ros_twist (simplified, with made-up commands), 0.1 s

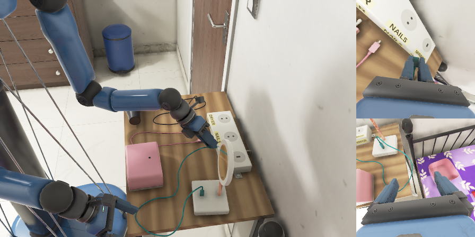R 423 -212 97, 72 16 -67, 26 -97 5, 94. L 595 154 80, 66 -5 -75, 61 -55 57, 17. Base. Camera 635 -596 907, -15 71 -69, 98 21 0

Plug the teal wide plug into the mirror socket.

right_twist: {linear: {x: 0.000, y: 0.000, z: 0.000}, angular: {x: 0.00, y: 0.00, z: 0.00}}
right_gripper: {position: 0.094}
left_twist: {linear: {x: 0.127, y: 0.014, z: 0.006}, angular: {x: -1.50, y: 0.59, z: 0.47}}
left_gripper: {position: 0.000}
cmd_vel: {linear: {x: 0.000, y: 0.000}, angular: {z: 0.00}}
